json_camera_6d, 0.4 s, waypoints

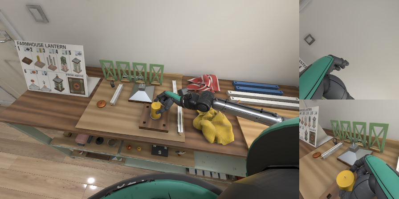R 34 37 575, -68 58 44, -23 -74 63, 25, tips 17 18 125, 16 72 125, 6 44 63, -10 43 56, -22 42 51. L -400 -234 165, 89 -36 29, 46 73 -50, 96, tips 15 12 123, 21 -106 124, 4 -106 125, -13 -107 122, -28 -104 102. Base. Head -15 49. Camera 578, 1 -64 -77
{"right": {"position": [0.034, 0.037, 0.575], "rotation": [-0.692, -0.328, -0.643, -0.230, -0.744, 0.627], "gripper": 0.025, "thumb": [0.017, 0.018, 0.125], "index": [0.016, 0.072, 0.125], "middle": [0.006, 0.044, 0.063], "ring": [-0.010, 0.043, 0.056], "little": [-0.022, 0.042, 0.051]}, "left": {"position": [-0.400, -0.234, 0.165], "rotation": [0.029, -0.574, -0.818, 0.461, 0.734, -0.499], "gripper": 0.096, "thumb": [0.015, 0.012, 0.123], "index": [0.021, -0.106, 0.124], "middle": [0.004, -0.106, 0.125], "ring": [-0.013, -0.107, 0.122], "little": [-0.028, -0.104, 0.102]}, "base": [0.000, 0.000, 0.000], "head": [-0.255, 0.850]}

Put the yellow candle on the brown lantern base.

{"right": {"position": [0.034, 0.038, 0.576], "rotation": [-0.693, -0.329, -0.642, -0.230, -0.743, 0.629], "gripper": 0.029, "thumb": [0.016, 0.015, 0.124], "index": [0.016, 0.075, 0.125], "middle": [0.006, 0.045, 0.063], "ring": [-0.011, 0.043, 0.056], "little": [-0.022, 0.042, 0.051]}, "left": {"position": [-0.400, -0.234, 0.165], "rotation": [0.029, -0.574, -0.818, 0.461, 0.734, -0.499], "gripper": 0.096, "thumb": [0.015, 0.012, 0.123], "index": [0.021, -0.106, 0.124], "middle": [0.004, -0.106, 0.125], "ring": [-0.013, -0.107, 0.122], "little": [-0.028, -0.104, 0.102]}, "base": [0.000, 0.000, 0.000], "head": [-0.255, 0.849]}
